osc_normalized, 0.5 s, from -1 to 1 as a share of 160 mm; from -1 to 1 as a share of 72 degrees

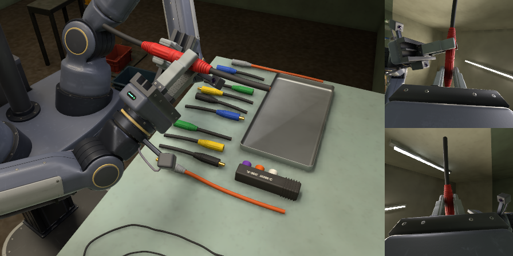R 501 59 352, 26 82 52, -1 54 -84, 21. L 437 64 348, 27 -74 62, 0 64 77, 22. Camera 776 -342 640, -42 62 -66, 82 57 1

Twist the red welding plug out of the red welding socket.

[0.000, 0.000, 0.000, 0.000, 0.000, 0.000, 1.00, 0.000, 0.000, 0.000, 0.000, 0.000, 0.000, 0.44]
